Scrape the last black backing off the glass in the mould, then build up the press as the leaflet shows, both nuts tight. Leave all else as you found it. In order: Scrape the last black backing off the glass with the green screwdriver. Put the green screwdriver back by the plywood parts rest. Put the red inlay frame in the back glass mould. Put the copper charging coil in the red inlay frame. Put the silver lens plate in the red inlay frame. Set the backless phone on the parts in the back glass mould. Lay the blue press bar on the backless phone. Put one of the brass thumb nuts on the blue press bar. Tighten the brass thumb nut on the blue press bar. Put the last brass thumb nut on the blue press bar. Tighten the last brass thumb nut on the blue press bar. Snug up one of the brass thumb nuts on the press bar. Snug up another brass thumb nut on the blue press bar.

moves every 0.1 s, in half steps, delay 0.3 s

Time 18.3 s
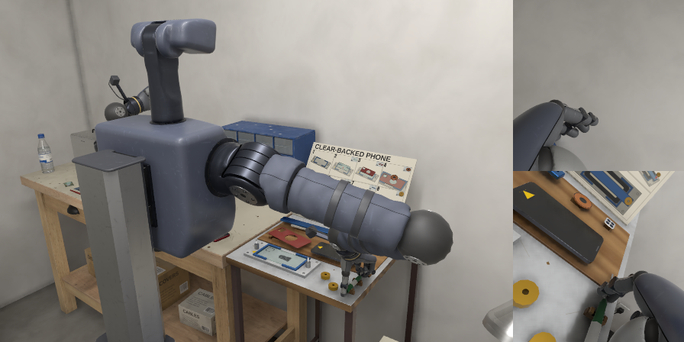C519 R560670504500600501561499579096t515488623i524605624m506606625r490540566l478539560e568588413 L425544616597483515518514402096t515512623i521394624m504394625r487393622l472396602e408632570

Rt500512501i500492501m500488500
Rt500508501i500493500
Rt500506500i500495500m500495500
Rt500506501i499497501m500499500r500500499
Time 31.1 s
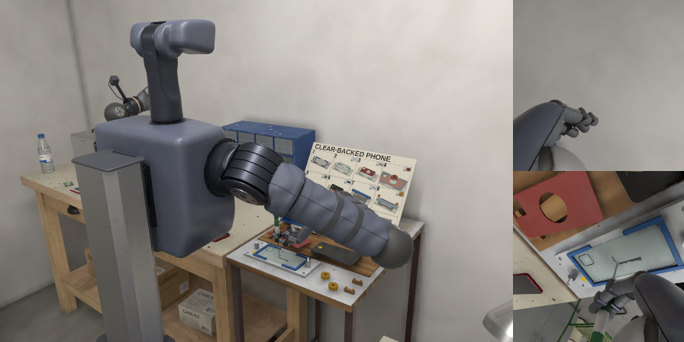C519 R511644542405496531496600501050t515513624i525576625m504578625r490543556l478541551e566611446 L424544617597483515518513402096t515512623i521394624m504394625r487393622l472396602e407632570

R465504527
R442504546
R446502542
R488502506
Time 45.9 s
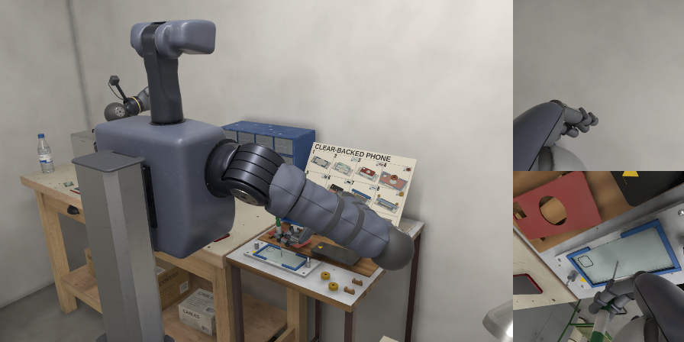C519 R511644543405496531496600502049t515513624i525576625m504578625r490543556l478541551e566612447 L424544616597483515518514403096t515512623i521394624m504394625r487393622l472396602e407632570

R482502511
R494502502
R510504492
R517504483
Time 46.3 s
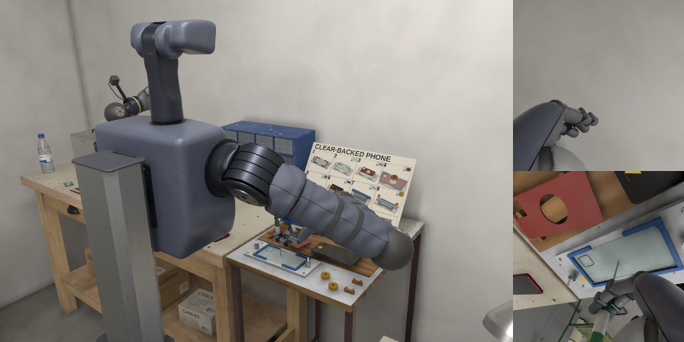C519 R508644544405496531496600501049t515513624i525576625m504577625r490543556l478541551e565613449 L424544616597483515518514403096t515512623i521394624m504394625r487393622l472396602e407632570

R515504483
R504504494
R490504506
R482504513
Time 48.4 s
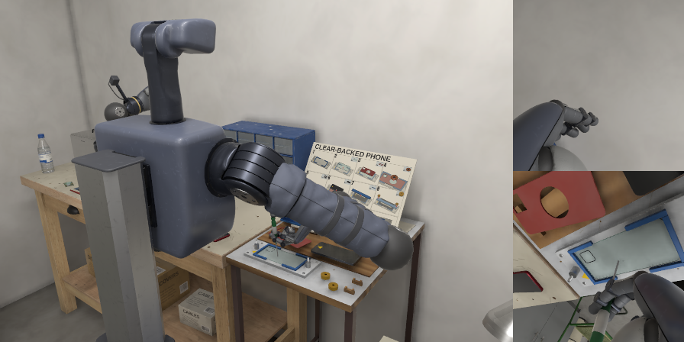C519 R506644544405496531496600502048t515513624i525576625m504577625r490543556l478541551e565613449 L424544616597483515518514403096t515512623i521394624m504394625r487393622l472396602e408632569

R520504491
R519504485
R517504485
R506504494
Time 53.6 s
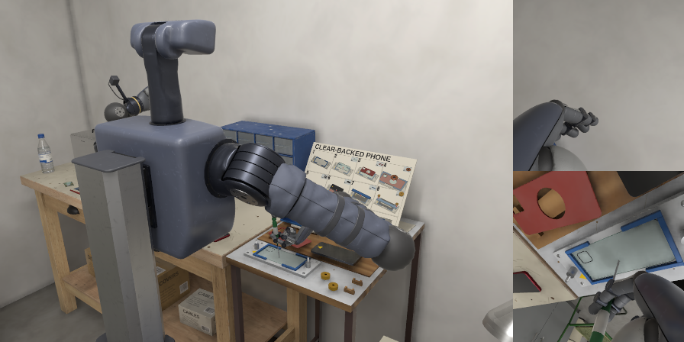C519 R507644543405496531497600501048t515513624i525575625m504577625r490543556l478541551e566612447 L424544616597483515518513402096t515512623i521394624m504394625r487393622l472396602e407632570

R506504494
R484504509
R475504517
R477504517
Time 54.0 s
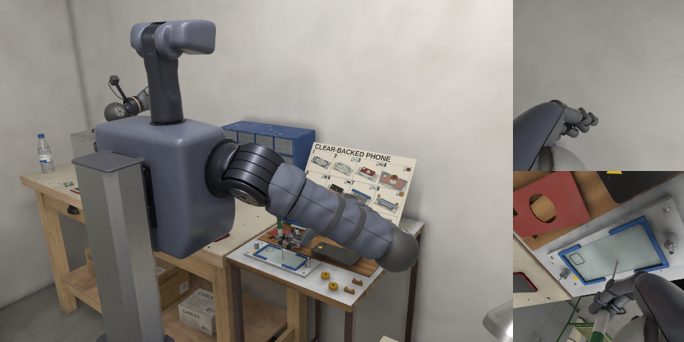C519 R511644539405496531496600502048t515513624i525575625m504577625r490543556l478541551e566611444 L424544616597483515518514403096t515512623i521394624m504394625r487393622l472396602e407632570

R494504502
R514504487
R525504479
R525504479
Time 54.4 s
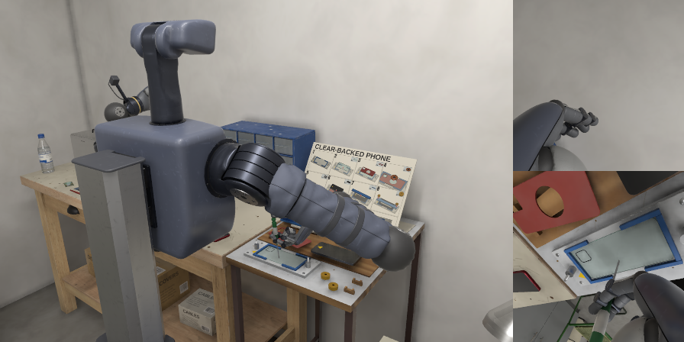C519 R507644542405496531497600502048t515513624i525575625m504577625r490543556l478541551e566612447 L424544616597483515518514403096t515512623i521394624m504394625r487393622l472396602e407632570

R506504494
R484504509
R475504517
R475504519
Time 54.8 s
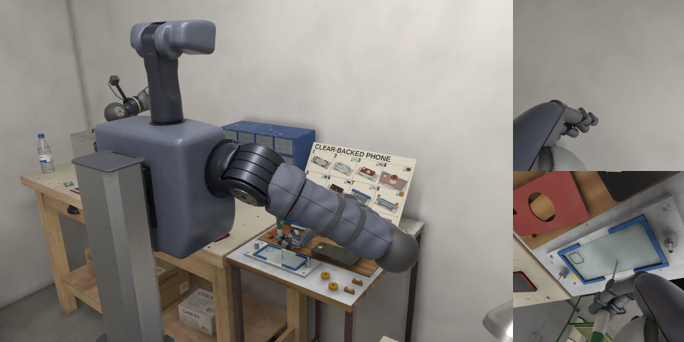C519 R510644539405496531496600502048t515513624i525575625m504577625r490543556l478541551e566611444 L424544616597483515518514403096t515512623i521394624m504394625r487393622l472396602e407632570

R484502511
hold
R500504500
hold
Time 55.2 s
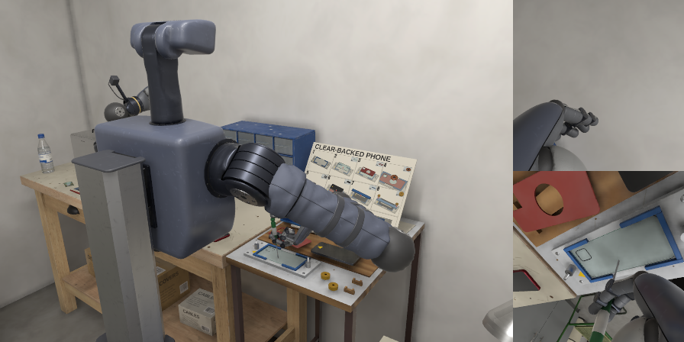C519 R506644542405496531497600501048t515513624i525575625m504577625r490543556l478541551e565613447 L424544616597483515518514403096t515512623i521394624m504394625r487393622l472396602e407632570

R502498500
R502476500
R502450500500500500500t500510499i498499500m502498500
R510440494502496492500t500508499
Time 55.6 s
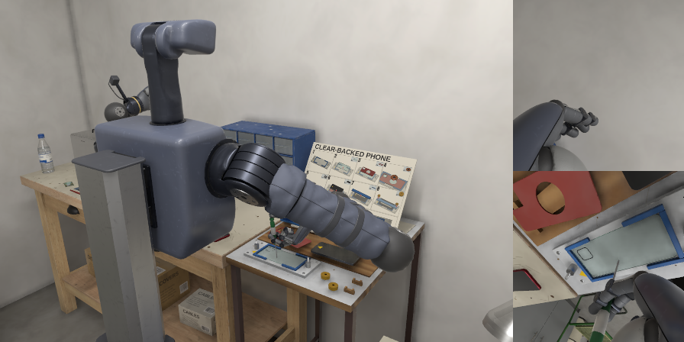C519 R506643542405496531496600501048t515514624i525576625m504578625r490543556l478541551e565613447 L424544616597483515518514403096t515512623i521394624m504394625r487393622l472396602e407632570

R519446485505490484500
R529474481507486476500m502497499
R535502479507482472500
R537514477509482470500
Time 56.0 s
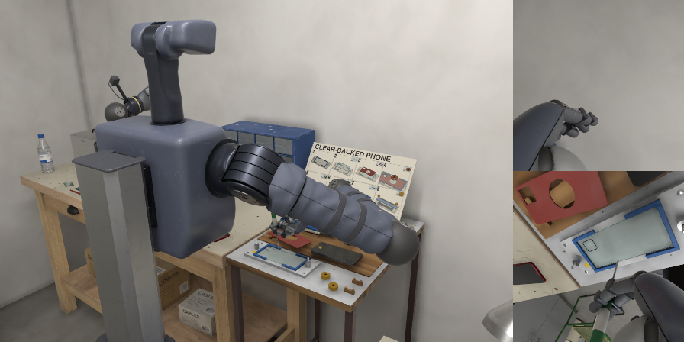C519 R508632541404502528503600503048t515515624i526578625m504579625r490543556l478541551e569607447 L424544616597483515518514403096t515512623i521394624m504394625r487393622l472396602e407632570

R535516477509482470500
R533516477509482470500
R533516477509482470500
R533516477509482470500i498498500e508476488
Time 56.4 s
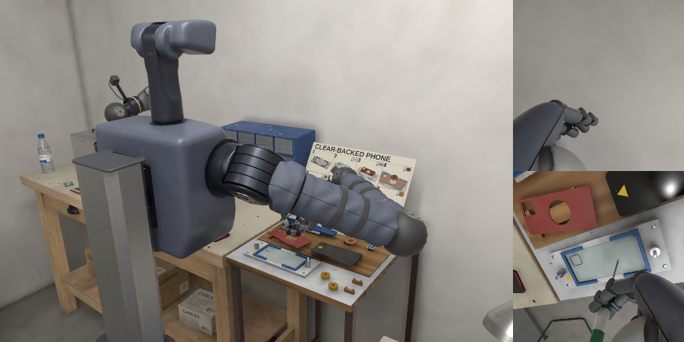C519 R516635535404522516524596511049t515515624i526578625m504580625r490543556l478541551e571602445 L425544616597483515518514403096t515512623i521394624m504394625r487393622l472396602e407632570

R533516477509482470500r500500501
R533516477509482470500
R533516475507484470500
R533516475507484468500
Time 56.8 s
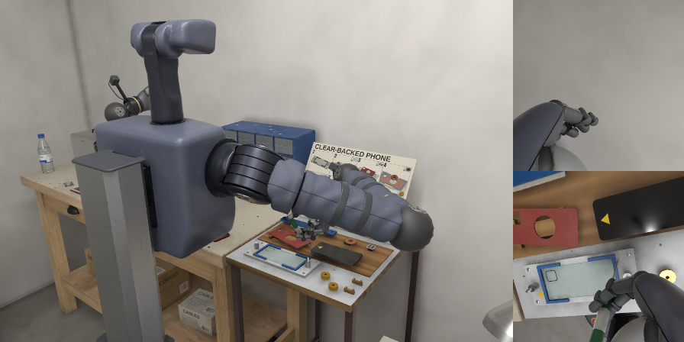C519 R524639530410543505543587523049t515516624i526578625m504580625r490543556l478541551e573598442 L424544616597483515518514402096t515512623i521394624m504394625r487393622l472396602e408632570

R533516477509482468500
R531516477509482470500
R531516475509482470500
R531518475509482470500
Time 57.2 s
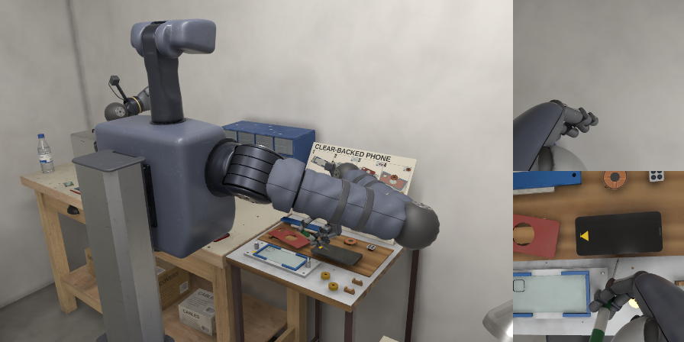C519 R532644524423564497559573534049t515516624i526578625m504580625r490543557l478541551e573594438 L424544616597483515518514402096t515512623i521394624m504394625r487393622l472396602e408632570

R531518475509484470500
R531516475509484470500
R531518475509482470500
R531518475507482470500
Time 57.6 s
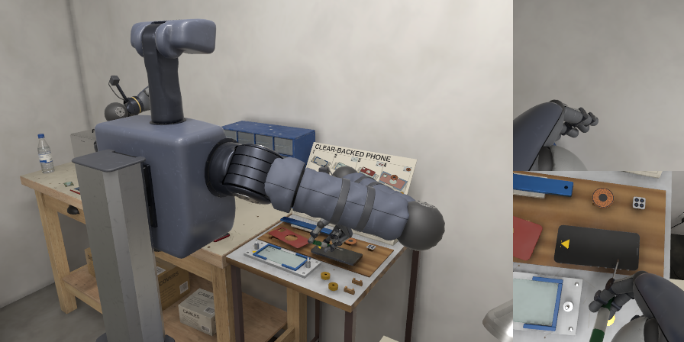C519 R539648519440580493569555547049t515516624i526578625m504580625r490543557l478541551e573592432 L424544616597483515518514402096t515512623i521394624m504394625r487393622l472396602e408632570

R531518473507484470500
R531518473509484470500
R531520473509482468500
R531518475509482468500
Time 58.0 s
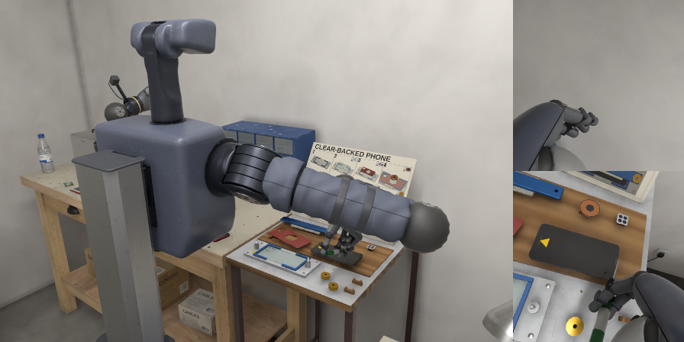C519 R547653513462592492572535560049t515516624i526578625m504580625r490543557l478541551e572589425 L424544616597483515518514403096t515512623i521394624m504394625r487393622l472396602e408632570

R529520475509484470500
R527528473509484472500
R527536475507484474500
R517542483505490482500
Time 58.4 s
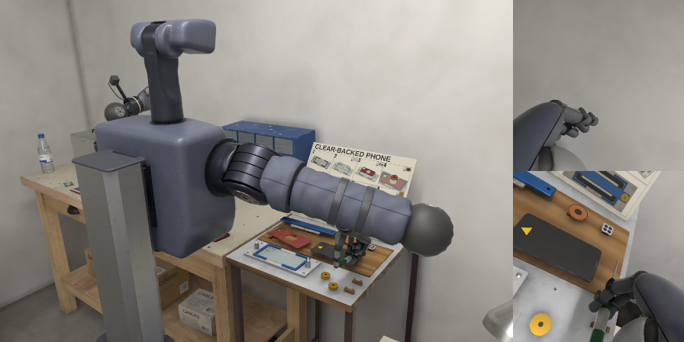C519 R555657508485599495569514571049t515516624i526578625m504580625r490543557l478541551e570587417 L424544616597483515518514403096t515512623i521394624m504394625r487393622l472396602e408632570

R508544494
R502528500
R500508502
hold
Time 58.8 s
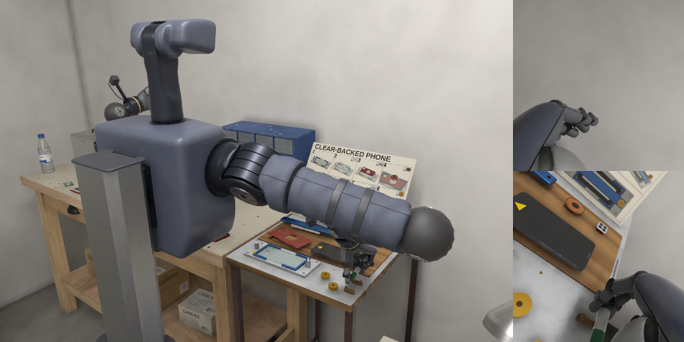C519 R560666504499600498564502577049t515516624i526578625m504580625r490543557l478541551e568588414 L424544616597483515518514403096t515512623i521394624m504394625r487393622l472396602e407632570

hold
R498510498
R496520496
R498520496
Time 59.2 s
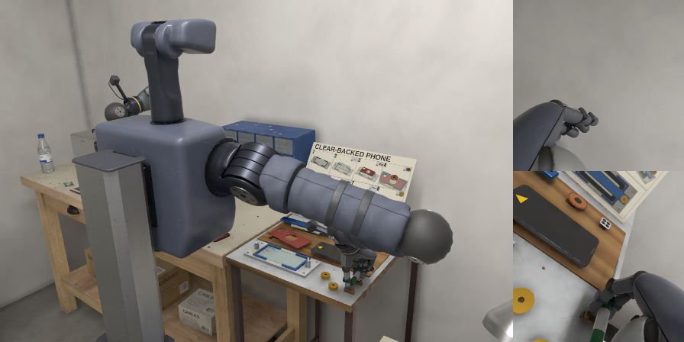C519 R560667504499600498564502576049t515516624i526578625m504580625r490543557l478541551e568588414 L424544616597483515518514403096t515512623i521394624m504394625r487393622l472396602e407632570

R498522496t501509499i498495499m502495500r500500499
R498520496498502502500t501510499m502494500
Rt501506500r500499500
Rt502507500i497493500r500499502l500500501
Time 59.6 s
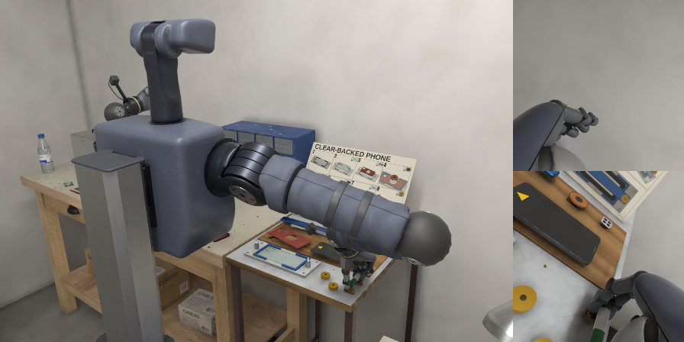C519 R560670504500600500565500576049t515517624i526580625m504581625r490543557l478541551e568590415 L424544616597483515518514403096t515512623i521394624m504394625r487393622l472396602e407632570

Rt502509500i497492500m501492499
Rt499495500i501508500m500499500r500500499l501500500
R496512494t499491500i500505501r500500499
Rt499489499i501510500m500499500
Rt499492499i501510499
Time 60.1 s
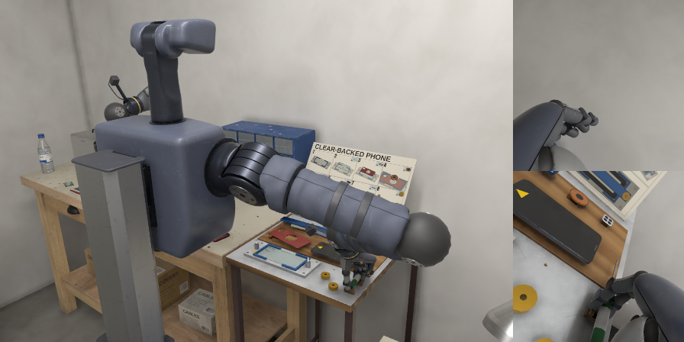C519 R560670504499600499565501576049t514517624i526580626m504581625r490542558l478541552e568590415 L424544616597483515518513402096t515512623i521394624m504394625r487393622l472396602e408632570

Rt500501500i501510499m501497500
Rt501505501i501510499
Rt501506501i501510498
Ri501510498
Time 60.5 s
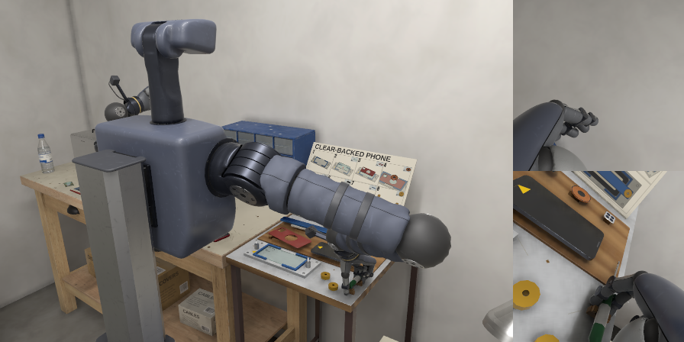C519 R559672504499600499565501576066t513506623i528591625m504584625r490542557l479541552e568591415 L425544616597483515518514402096t515512623i521394624m504394625r487393622l472396602e408632570

Rt500502500i501510497
Ri501510497
Ri501509497
Ri501509496
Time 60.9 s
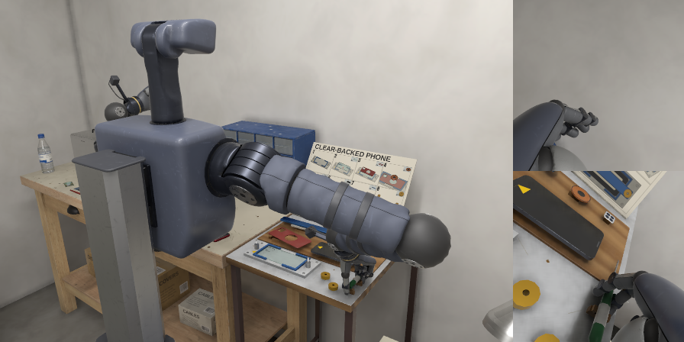C519 R559672504499600499565501576067t513512624i530604623m504584626r490542557l479541552e568591415 L425544616597483515518514403096t515512623i521394624m504394625r487393622l472396602e407632570

Ri502509496
Ri501508496
Ri501507496
Ri494505497
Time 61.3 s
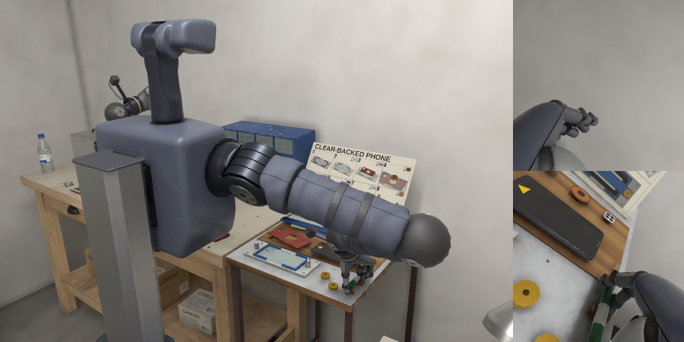C519 R559672504499600499565501576073t513513624i531616619m504584626r490542557l479541552e568591415 L424544616597483515518514403096t515512623i521394624m504394625r487393622l472396602e408632570

Ri494504498
Ri494504497
Ri497504497
Ri498504497
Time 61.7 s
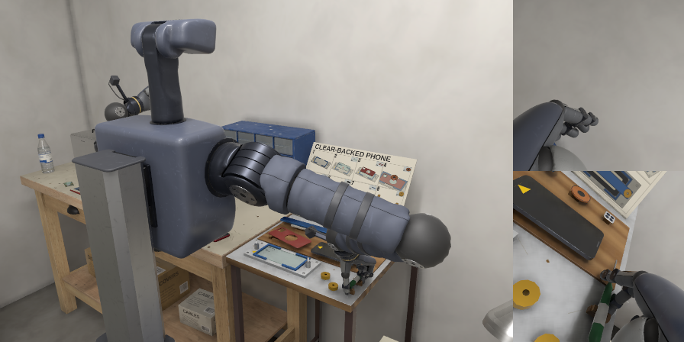C519 R559672504499600499565501576077t513513624i529625615m505584626r490542557l479541552e568591415 L425544616597483515518514402096t515512623i521394624m504394625r487393622l472396602e407632570

Ri499504497
Ri500504497
Ri500503497
Ri500503497
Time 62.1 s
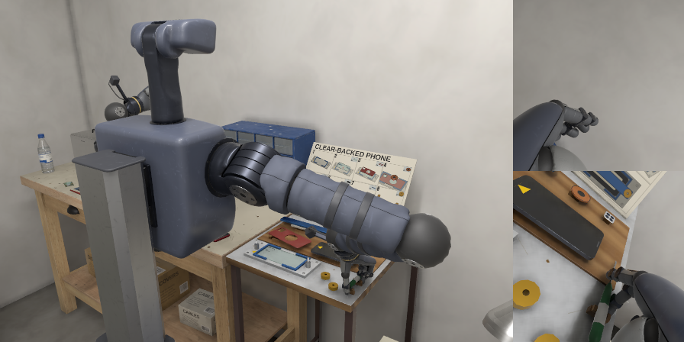C519 R559672504499600499565501576079t513513624i525630611m505584626r490542557l479541552e568591415 L425544616597483515518514402096t515512623i521394624m504394625r487393622l472396602e407632570

Ri500503497
Ri501503497
Ri501503497
Ri501503497
